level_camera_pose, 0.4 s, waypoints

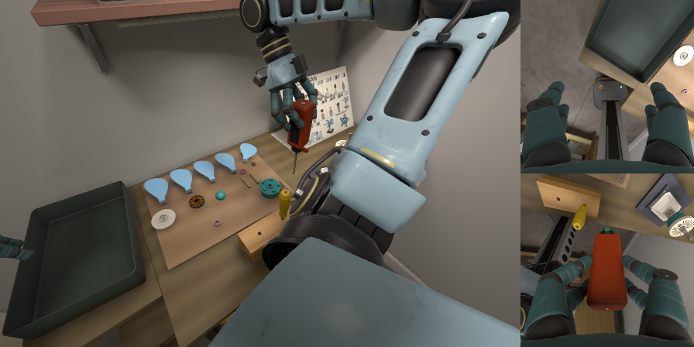R 92 245 419, 39 86 -32, 65 -1 76, 35, tips 19 -25 130, 19 25 130, -19 25 130, -19 -25 130. L -426 322 90, 0 100 0, 47 0 88, 112, tips 19 66 131, 19 -66 131, -19 -66 131, -19 66 131. Base. Head -62 45. Camera 1402, 0 71 71, 100 0 0
R523561355539586468565499576035t500500500i500500500m500500500r500500500 L394581273500600500547500588112t500500500i500500500m500500500r500500500 B500500500 E500500

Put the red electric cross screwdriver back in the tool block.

R500581324529587459582499558020t499533486i499452468m499451466r499549466 L394581272
